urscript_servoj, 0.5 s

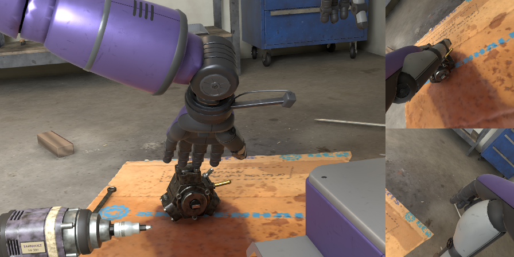R joints 65 20 -45 105 17 -94 47, 878 -142 457, 0 0 -100, 100 0 0, 168, tips 26 -19 216, 37 183 218, 7 183 219, -22 184 213, -49 181 180. L joints 67 51 -103 119 1 -69 92, 549 295 129, -7 8 -99, -99 7 8, 53, tips 97 -182 130, 47 -251 169, 5 -269 177, -31 -253 170, -70 -215 149. Torso joints 73. Camera -415 474 598, 95 -14 -30, -16 -98 -6
servoj([1.1365, 0.3409, -0.7787, 1.8287, 0.3029, -1.6446, 0.8150]) # right
rq_move(0) # right
set_thumb([0.026, -0.019, 0.216]) # right
set_index([0.037, 0.183, 0.218]) # right
set_middle([0.007, 0.183, 0.219]) # right
set_ring([-0.022, 0.184, 0.213]) # right
set_little([-0.049, 0.181, 0.180]) # right
servoj([1.1685, 0.8829, -1.8044, 2.0834, 0.0128, -1.2056, 1.6046]) # left
rq_move(175) # left
set_thumb([0.097, -0.182, 0.130]) # left
set_index([0.047, -0.251, 0.169]) # left
set_middle([0.005, -0.269, 0.177]) # left
set_ring([-0.031, -0.253, 0.170]) # left
set_little([-0.070, -0.215, 0.149]) # left
set_torso([0.073])

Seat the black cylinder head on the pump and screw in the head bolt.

servoj([1.1366, 0.3411, -0.7782, 1.8304, 0.3035, -1.6458, 0.8152]) # right
set_thumb([0.026, -0.018, 0.216]) # right
set_index([0.037, 0.182, 0.218]) # right
servoj([1.1582, 0.9026, -1.8052, 2.0952, 0.0110, -1.1933, 1.5952]) # left
rq_move(178) # left
set_thumb([0.097, -0.181, 0.131]) # left
set_middle([0.009, -0.265, 0.181]) # left
set_little([-0.070, -0.214, 0.149]) # left
